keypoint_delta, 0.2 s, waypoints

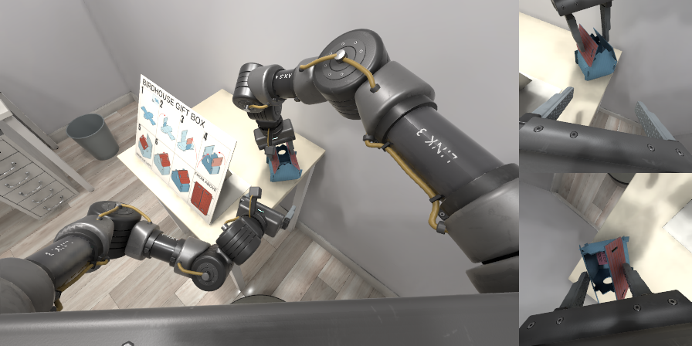R 70 591 481, 28 96 4, -95 28 -14, 60. L 41 605 316, 41 53 74, 88 0 -48, 110. Base. Camera 695, 0 83 57, 100 0 0

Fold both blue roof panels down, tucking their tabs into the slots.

R506500501478509496498495499 L500500501500500497501501499 B500500500
